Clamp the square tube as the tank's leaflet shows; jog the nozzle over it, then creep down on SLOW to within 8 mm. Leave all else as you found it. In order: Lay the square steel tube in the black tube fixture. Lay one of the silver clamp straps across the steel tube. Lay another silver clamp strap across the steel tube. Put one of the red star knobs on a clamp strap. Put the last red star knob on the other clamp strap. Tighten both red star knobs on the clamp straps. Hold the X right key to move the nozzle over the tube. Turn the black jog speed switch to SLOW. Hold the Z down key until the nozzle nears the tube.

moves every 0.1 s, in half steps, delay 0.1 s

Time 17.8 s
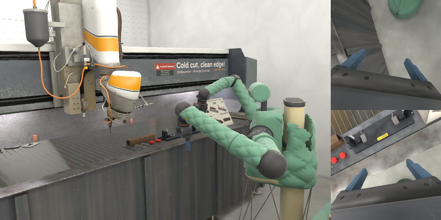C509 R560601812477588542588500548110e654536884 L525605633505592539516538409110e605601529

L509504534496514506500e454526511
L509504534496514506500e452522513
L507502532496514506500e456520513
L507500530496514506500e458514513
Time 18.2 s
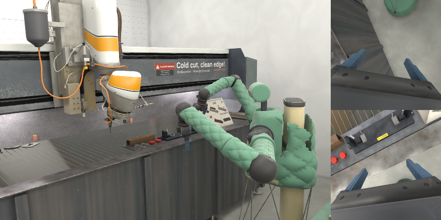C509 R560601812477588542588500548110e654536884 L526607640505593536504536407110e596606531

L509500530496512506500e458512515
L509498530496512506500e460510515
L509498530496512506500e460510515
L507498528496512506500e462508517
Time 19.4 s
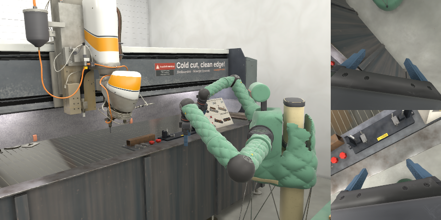C509 R560601812477588542588500548110e654536884 L530606656500597525477524406110e577606539

L506496516496506504500
L506494514496506506500
L508494512496506504500
L508494512498504504500
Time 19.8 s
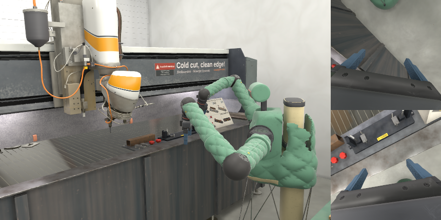C509 R560601812477588542588500548110e654536884 L530606659498598521472520406110e573605541

L506494510498504504500e490492506
L504496508
L504494506498502502500
L504496504498502502500
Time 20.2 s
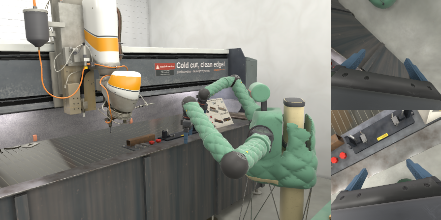C509 R560601812477588542588500548110e654536884 L531606660497598520469518407110e572604542

L504496504
hold
hold
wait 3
L504494504
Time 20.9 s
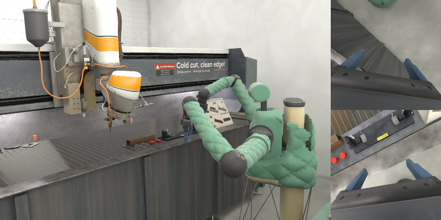C509 R560601812477588542588500548110e654536884 L531606661496598520469518407110e571604542

L506494504
hold
hold
R476502503498506500478
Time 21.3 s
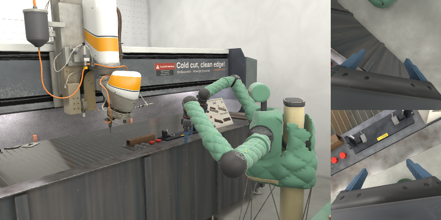C509 R560601812477588542588500548110e654536884 L531605661496598520469518407110e571604542

R446506507494514502500
R424512506492520502500e434494481
R414512508490526502500e428494476
R414510508488528502500e429498474
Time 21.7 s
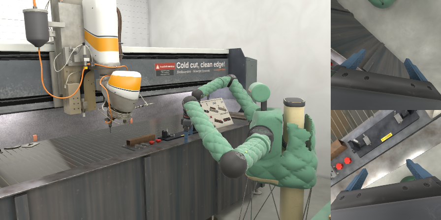C509 R544604813483590540594502534095e642535880 L531605661496598520469518407110e571604542

R416510508486528504500e428504476
R420510508488530506500e430506476
R422512508488532504500e430510476
R422510506486532504500e432512477
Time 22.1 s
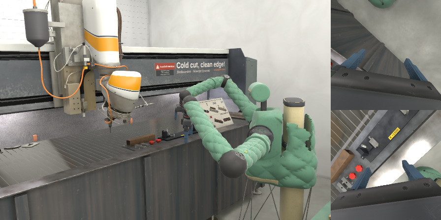C509 R526607815490593534599506511088e628535875 L532605661496598520469518407110e571604542

R424508506486530504500e436512477
R428508506488530504500e436516477
R430510506488530504500e436520477
R426508506486532504500e437520475
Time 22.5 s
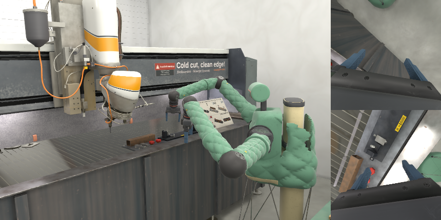C509 R508609816496596526599508486088e616538870 L531605661496598520469518407110e571604542

R428510504486530504500e437520473
R426510504488530504500
R426512506488530504500
R422516506486532504500
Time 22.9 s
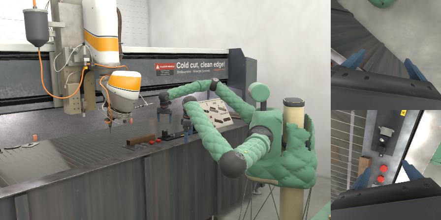C509 R491612817500599517593507463088e604542865 L531605661496598520469518407110e571604542

R420518506486532504500e431534466
R416522506488530504500e427536460
R416526506488530504500e427544460
R416532506488528504500e425550460
